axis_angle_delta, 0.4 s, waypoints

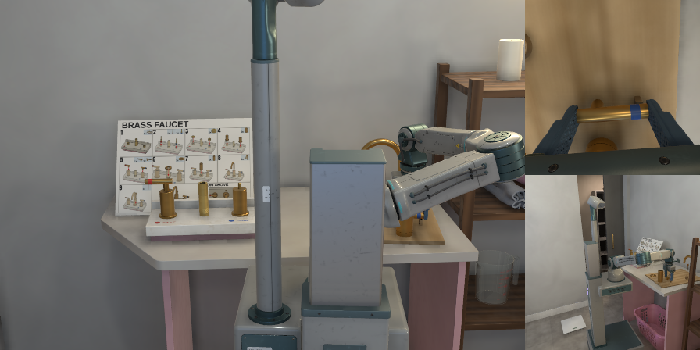R 476 -207 44, 5 0 -100, -2 -100 0, 74. Base. Camera -1300 52 706, 95 8 -29, 8 -100 -2

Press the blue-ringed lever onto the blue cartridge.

position: -0.1 1.0 4.0; rotation: 0.54 -0.33 0.77 0.2; gripper: 6.4
base: 0.0 0.0 0.0
